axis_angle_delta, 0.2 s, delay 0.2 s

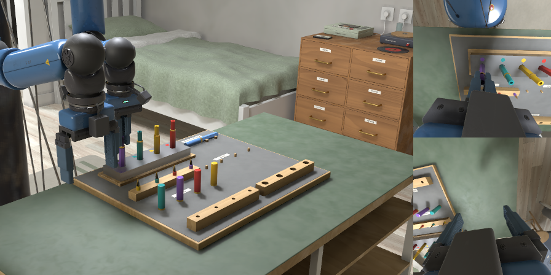R 611 -186 1015, 0 0 -100, 0 -100 0, 94. L 389 71 941, 0 0 -100, 16 99 0, 11. Base. Camera 1453 -784 1474, -63 69 -36, 73 68 3

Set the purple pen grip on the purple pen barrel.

right position: 0.0 0.0 0.0; rotation: -0.06 0.98 0.21 0.1
left position: 0.0 0.1 -0.2; rotation: -0.01 0.00 1.00 34.9; gripper: 2.6
base: 0.0 0.0 0.0
